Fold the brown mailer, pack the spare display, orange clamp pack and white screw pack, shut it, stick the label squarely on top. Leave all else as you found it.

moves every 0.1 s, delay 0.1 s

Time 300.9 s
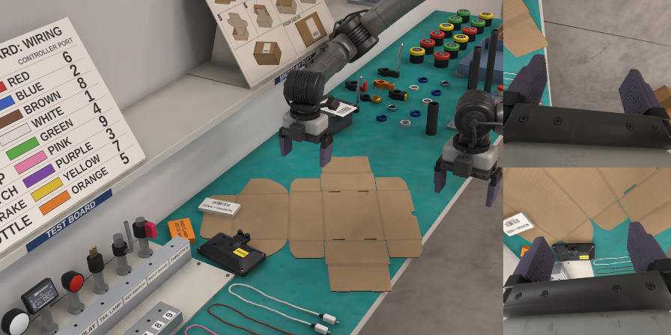C530 R516708609500600500584500446094e551662683 L593699550500600500584500446094e673658531

hold
R504509501500507500500
R510524503500519500500
R515534505500527500500
R516535505500528500480
R514534504500528500500
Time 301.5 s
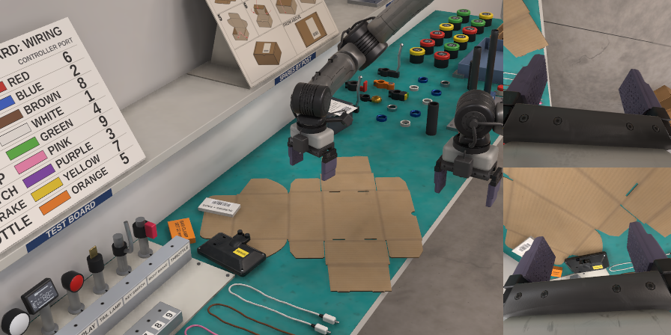C530 R520719610500600500564500423090e556668683 L594699550500600500584500446094e673658531

R514535504500528500500
R516535504500528500500
R516535505500528500500
R513530504500525501500
R509522503500518501500
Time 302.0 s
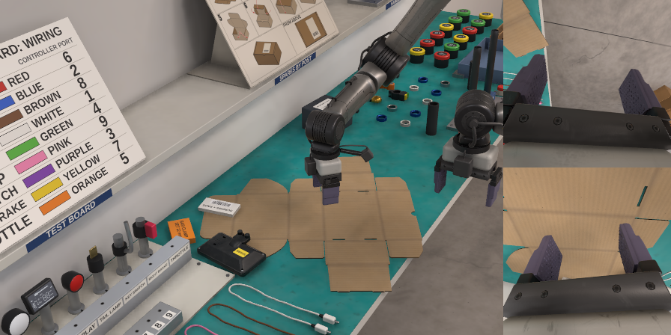C530 R528738613500600500516500401074e571678680 L593699550500600500584500446094e673658531

R505513502500511500500
R502505501
hold
hold
hold
Re508505495
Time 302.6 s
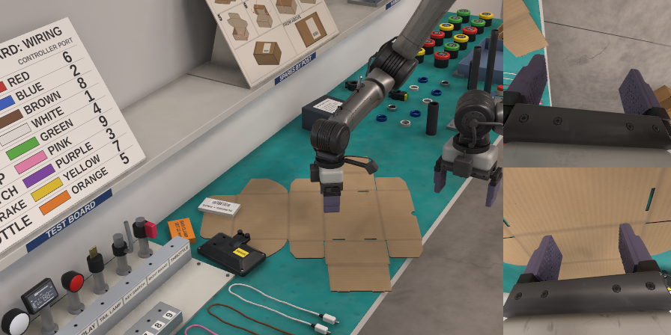C530 R530743613500600500503500400074e576682679 L593699550500600500584500446094e673658531

Re519512488
R500500499e526515482
Re527514479
Re526512477
Re526511475
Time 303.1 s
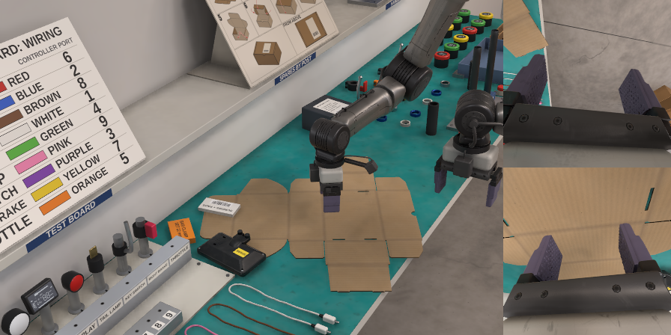C530 R530742613500600500503500400074e589688670 L593699550500600500584500446094e673658531

Re525509473
Re518506479
R500500500
hold
hold
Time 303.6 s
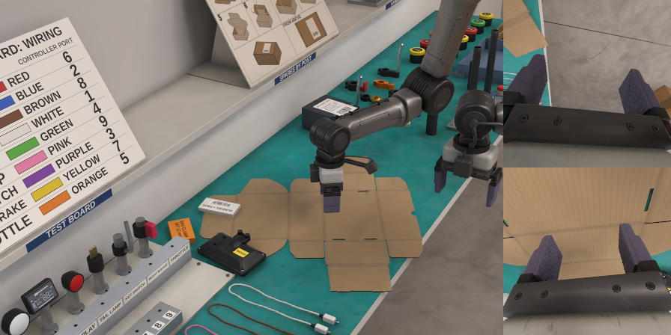C530 R530743613501600500503500400074e596691661 L593699550500600500584500446094e673658531

hold
hold
R500500500 B503500498
B510500491
B520500482
B531500474
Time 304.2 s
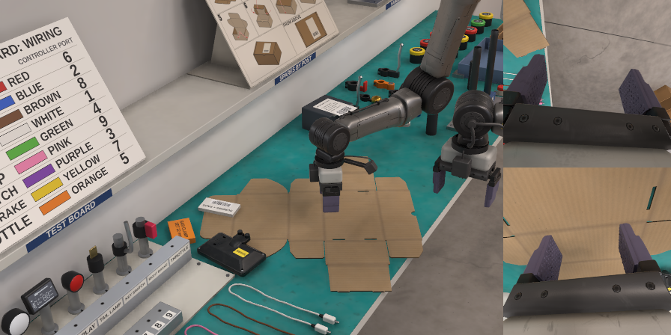C530 R530743614500600500502500400074e595691661 L592700550500600500583500445094e671658530

B541501466
B549503459
B555505454
B560506450
B564509446
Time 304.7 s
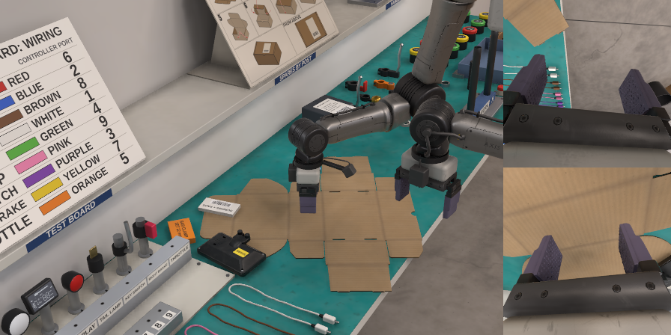C530 R516743613500600500488500401074e588691651 L569700541500600500575500434094e645658511

B566513444
B566515444
B562517446
B558519448
B552520453
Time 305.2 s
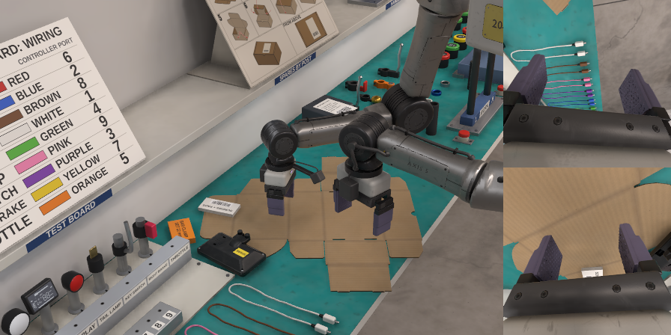C530 R499742612500600500468500405074e578691634 L536699530500600500560500420094e604658485

B545519459
B538517465
B529514472
B520511480
B511506489
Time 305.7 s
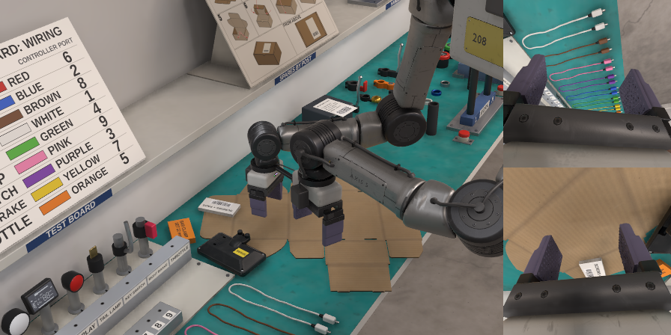C530 R491742610500600500453500412074e572691620 L515699524500600500547500411094e574658469

hold
hold
hold
hold
hold
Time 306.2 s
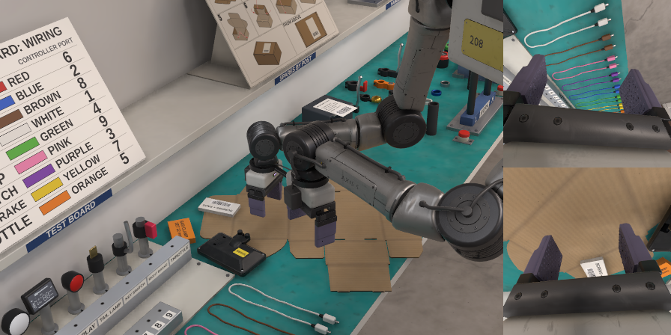C530 R491743611500600500452500412074e572691619 L514699524500600500546500411094e573658468

hold
hold
R483501511
R465503522
R455502527
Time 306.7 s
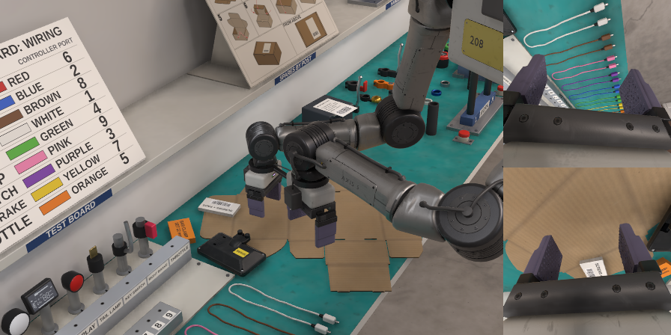C530 R489743612500600500452500412074e569691620 L514700524500600500546500411094e573658468

R457502525
R460503525
R461502524
R467501520
R477501514
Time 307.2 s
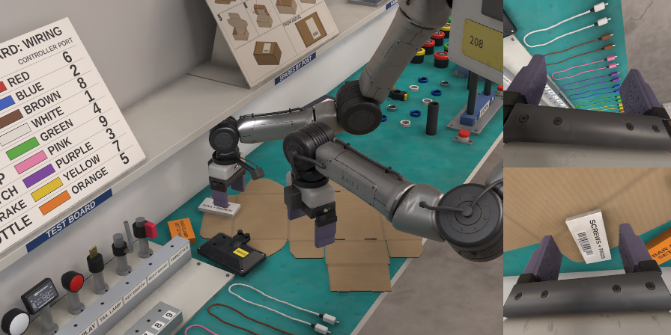C530 R465745626501600500452500412074e545682624 L514699524500600500546500411094e573658468

R489501507
hold
hold
hold
hold
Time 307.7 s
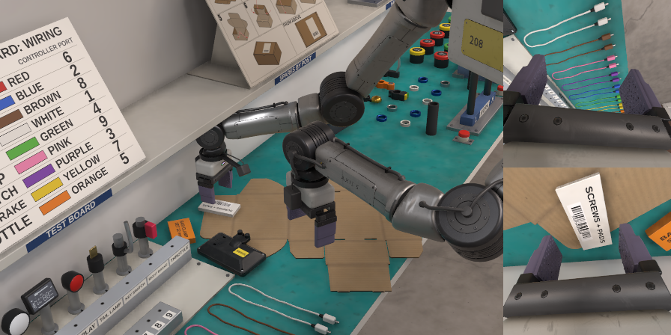C530 R459745630500600500452500412074e538678624 L514699524500600500545500411094e573658468

R502508497500494500500
R503516495500489500500
R503520496500492500500
R501519499
R500514500
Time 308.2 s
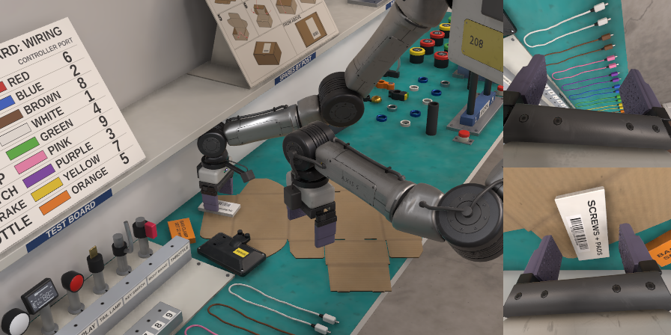C530 R460751629500600500462500408074e537677623 L514699524500600500546500411094e573658468

R500508500
R500504500
hold
hold
R500499500500500500470
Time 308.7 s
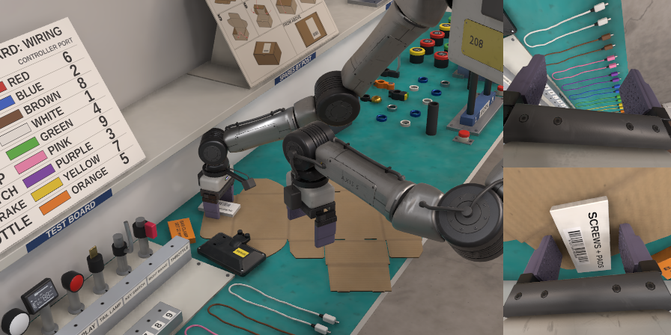C530 R460755629500600500462500408074e535676622 L514699524500600500545500411094e573658468

hold
R500500500
hold
hold
hold
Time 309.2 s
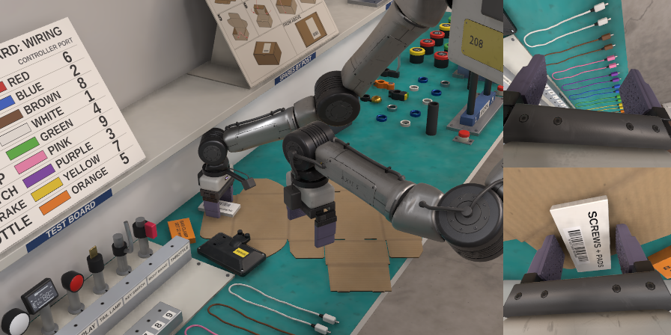C530 R460755629500600500462500408058e535676622 L514699524500600500546500411094e573658468

hold
hold
hold
R500500500500500500494
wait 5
R500477500
R502457496
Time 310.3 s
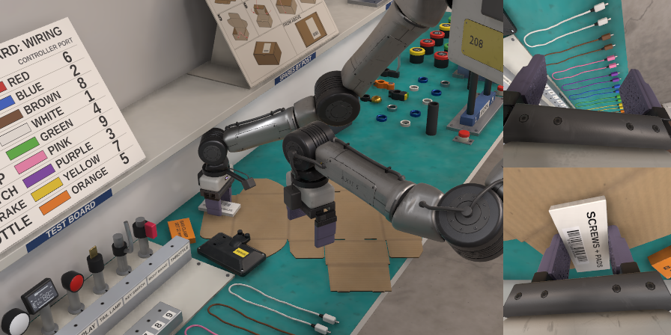C530 R460751629500600500462500408049e537677623 L514699524500600500546500411094e573658468

R512463483500501500500
R522480467500502500500
R529493456
R530499453500502499500
R529500454
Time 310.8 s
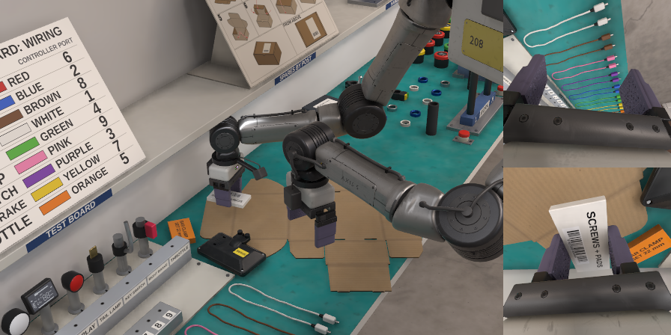C530 R469740614499600500460500408049e549684621 L514699524500600500546500411094e573658468

R529501454500502500500
R530501454500502500500
R530501453500502500500
R529501454500502500500
R529501454499502499500
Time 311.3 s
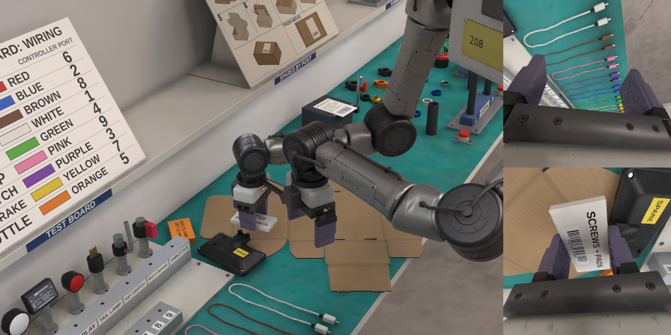C530 R487740586499600501456500410049e566691606 L514699524500600500546500411094e573658468

R529501454499502499500
R528501454500502500500
R528503455500502500500
R527508458500502500500
R518526472
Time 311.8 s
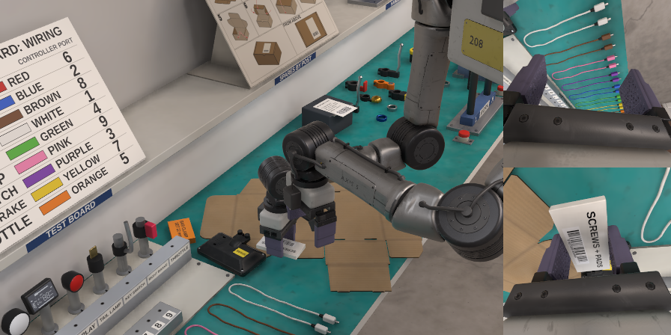C530 R502742562500600500452500412049e578692592 L514699524500600500546500411094e573658468

R508540488
R501532498
R499516500
R500506500
R500503501500500500513
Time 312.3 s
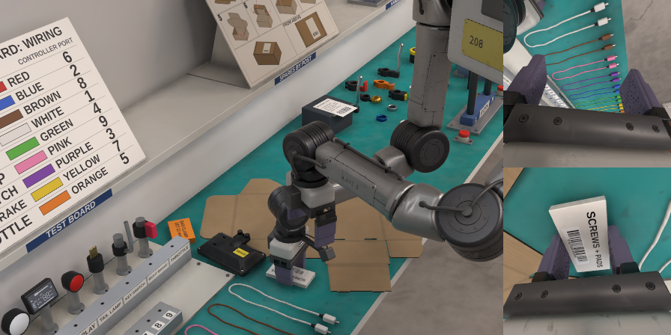C530 R504755558500600500452500412049e577692590 L514699524500600500546500411094e573658468

hold
hold
hold
hold
hold
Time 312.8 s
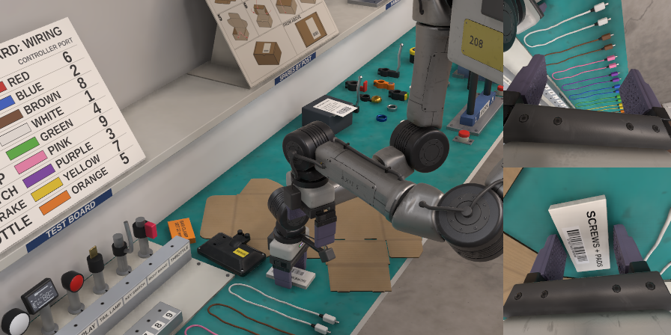C530 R504756559500600500452500412062e577692590 L514699524500600500546500411094e573658468

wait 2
R496481504500494500500
R491465509500487500500
R485471515500480500500
R480485519500473500504
R478491521500470500500
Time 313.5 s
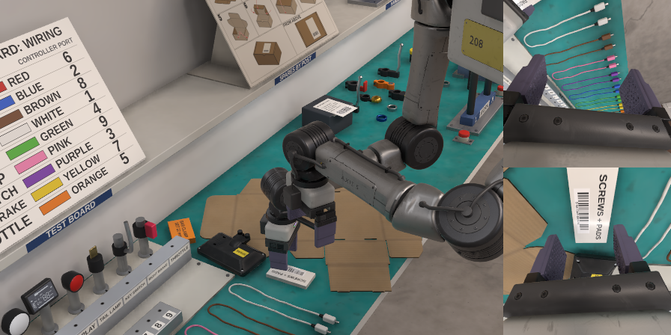C530 R498745564499600500480500402062e572692598 L514699524500600500546500411094e573658468

R478492522500470499500
R478492522500470499500
R477492522500470500500
R478493521500470500500
R478492521500470500500
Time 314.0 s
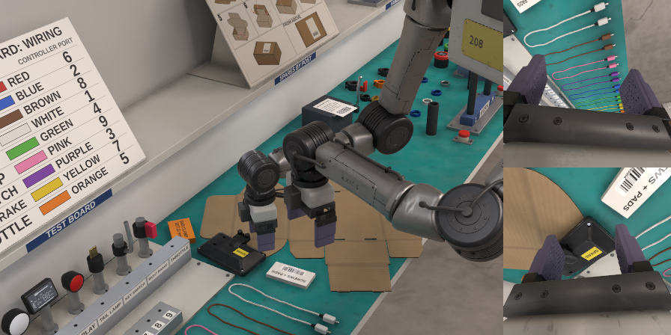C530 R486740576500600500536500407066e559689613 L514699524500600500545500411094e573658468

R478492521500470500500
R479492521499471500500
R483494517499476500500
R488496512500483500500
R494498506500491500500
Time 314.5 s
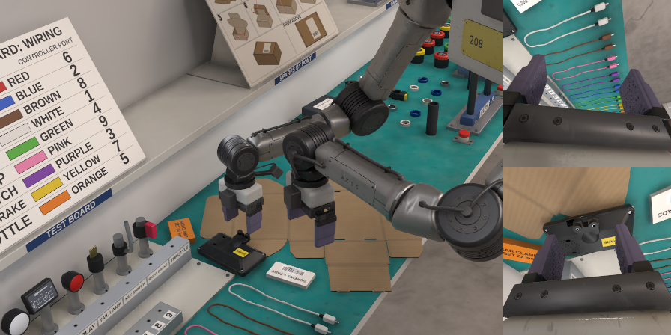C530 R477737586500600500573500432066e549684623 L514699524500600500545500411094e573658468

hold
hold
hold
hold
R501511497500502500500
R502523495500503500500
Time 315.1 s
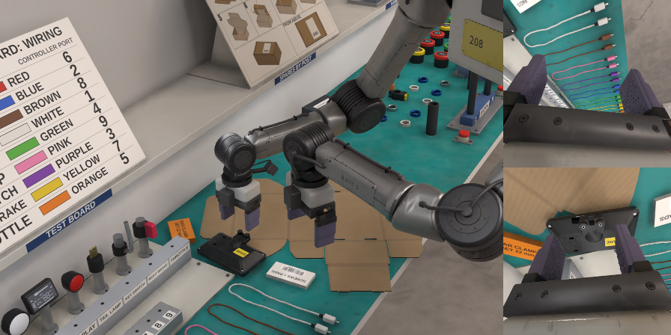C530 R476739586500600500576500435066e548683624 L514699524500600500545500411094e573658468

R502525496500502500500
R501520499
R499514501
R499508500
R501504499
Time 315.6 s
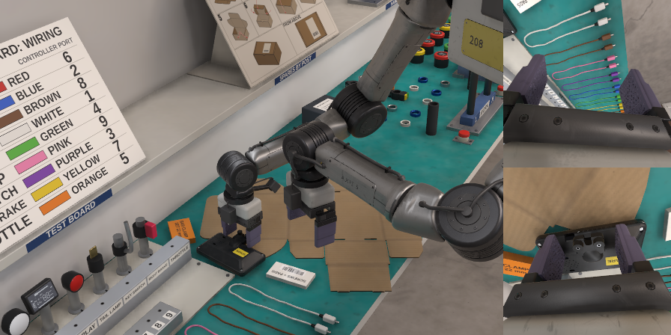C530 R476748585500600500575500434066e548684621 L514699524500600500546500411094e573658468

R502504500
R502504500501500500460
R502504500501500500460
R502504500500500500460
hold
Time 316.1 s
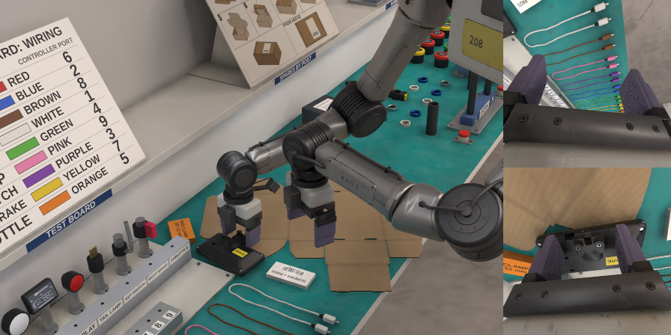C530 R476748585499600499575500434066e548684621 L514699524500600500545500411094e573658468

hold
R503504500501501499466
R502504501
hold
hold
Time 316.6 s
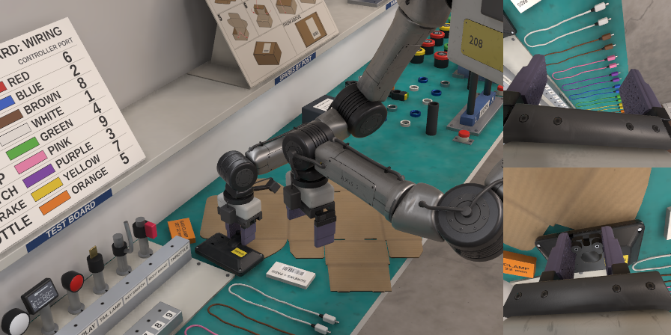C530 R476748585499600499575500433036e548684621 L514699524500600500546500411094e573658468

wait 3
R510491508
R519479517501502499500
R526482528500504500500
R532493534500504500500
R537499537500504500500
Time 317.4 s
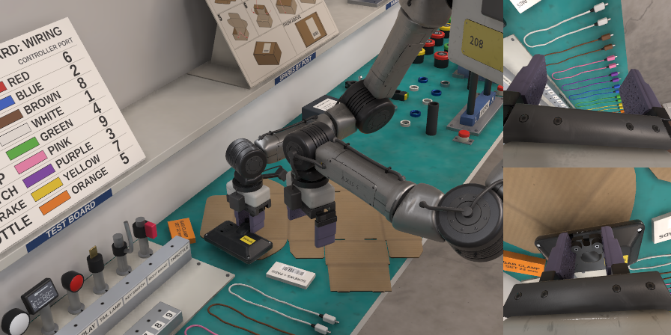C530 R483742592500600500573500431036e555685629 L514699524500600500545500411094e573658468

R537500537500505500500
R535500538500505500500
R535500537500504500500
R536500537500504500500
R537500537500505500500
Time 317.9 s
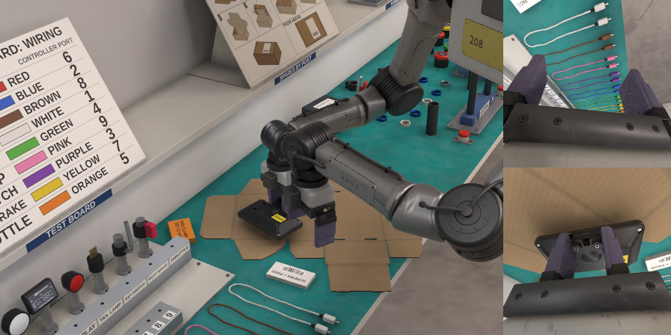C530 R503742612500600500567500425036e576682647 L514699524500600500546500411094e573658468

R536500537500505500500
R536501537500505500500e539485520
R536501537500504500500e539484517
R536500537500504500500
R536500537500505500500
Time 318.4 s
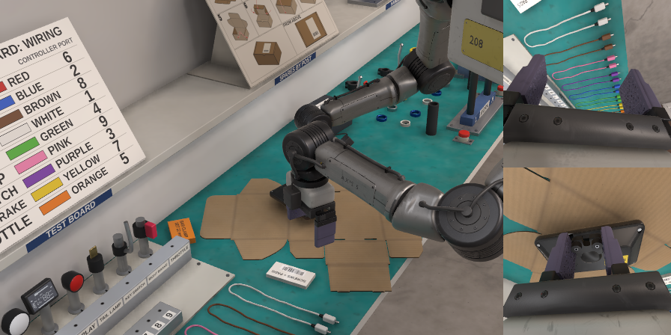C530 R523742632500600500560500420036e597674660 L514699524500600500545500411094e573658468

R536500537500505500500
R536500537500504500500
R536500537500504500500
R536500537500505500500
R536500537500505500500e530479504
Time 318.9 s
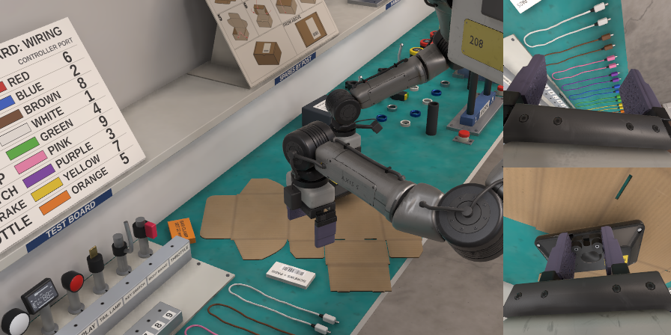C530 R545742655500600500552500415036e619659669 L514699524500600500546500411094e573658468

R536500537501504500500
R536500537501505500500
R536500537500505500500e525484496
R536500538500504500500e528496482
R536500536500504500500e528506473
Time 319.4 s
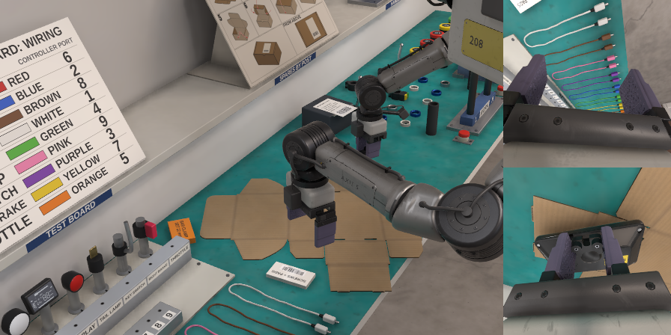C530 R563742673500600500545500411036e631651669 L514699524500600500546500411094e573658468

R536501536500505500500e523511470
R536500537501505500500e517513471
R535501536501505500500e510514474
R532510531500504500500e502515481
R525517524500503500500e495511492
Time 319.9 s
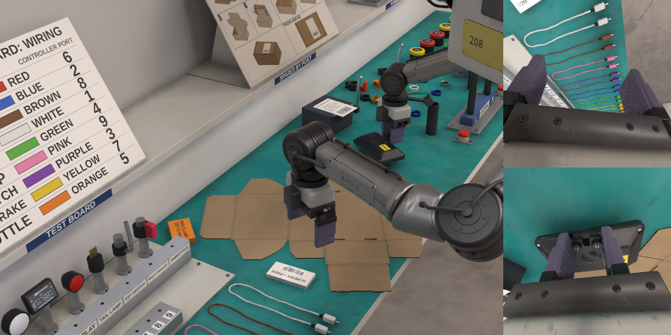C530 R583742693500600500537500407036e642656654 L514699524500600500546500411094e573658468

R513515514
R503510505
R498506500
R498504499500500500518
hold
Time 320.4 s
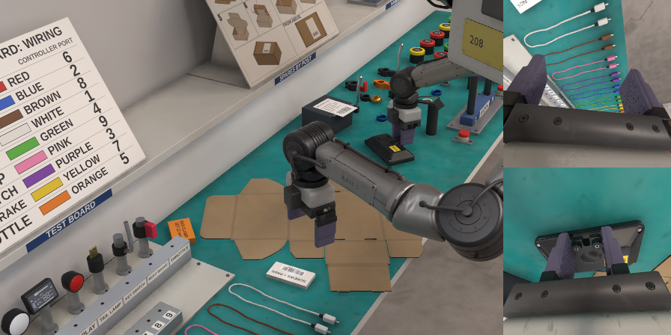C530 R590748700499600500534500406036e640659652 L514699524500600500545500411094e573658468

hold
hold
hold
R500503497
hold
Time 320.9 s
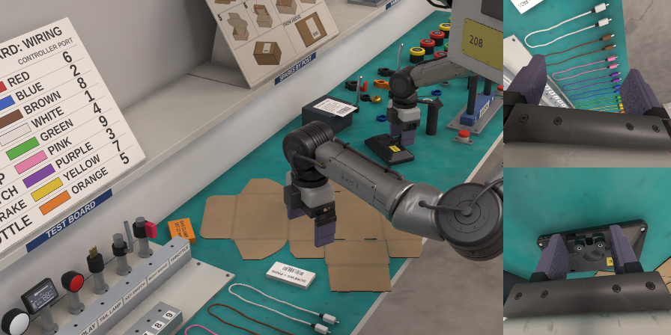C530 R589748701499600500534500406053e640659652 L514700525500600500545500411094e573658468

R500503497
hold
hold
R494485488500499499507 L510505500500498500466
R487469477500498499500e515496488 L519510501500496500500
R480474466500496500500e510507479 L524512502501496500500
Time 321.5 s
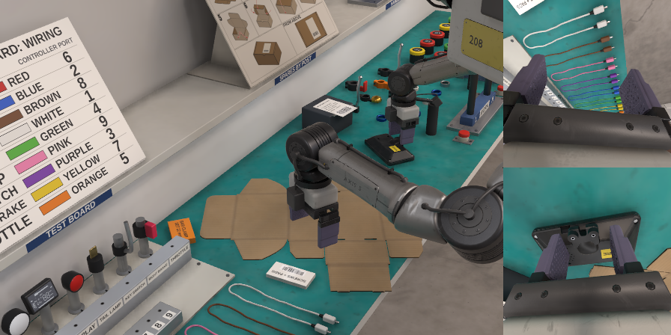C530 R587744697500600500535500406054e641658652 L516701525500600500547500412094e574659468

R473488456499495500500e502513479 L522512503501496501500
R467495450499494500500e497513484 L522512502500496501500
R467496450499494499500e494513487 L522512503500496500500
R469496451499494499500e492514488 L523512504501496500500
R468495451499494500500 L522512503501496500500
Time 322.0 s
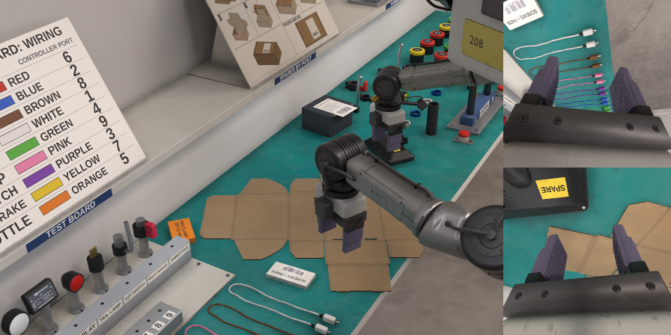C530 R570737671501600499546498411060e642665641 L530708526499600501555502416060e585667465

R468496450499494500500 L522512502501496500500
R468496451499494500500 L522511502500496500500
R469495451499494499500 L523511503500496500500
R469495451499494499500 L523512503501496501500
R468495451499494500500 L522513503501495501500
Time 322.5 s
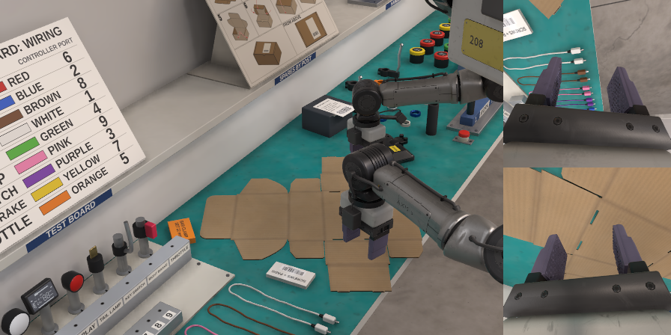C530 R553735643502600498555497417060e632674636 L543714528498600502561503421060e595673463

R469496451499494500500 L522512502500495500500
R469496451499494500500 L522511503500496500500
R468496451499495499500 L523512503501496500500e516507496
R469495451500495499500 L523512503501496500500
R468495451500494500500 L521511502500496501500
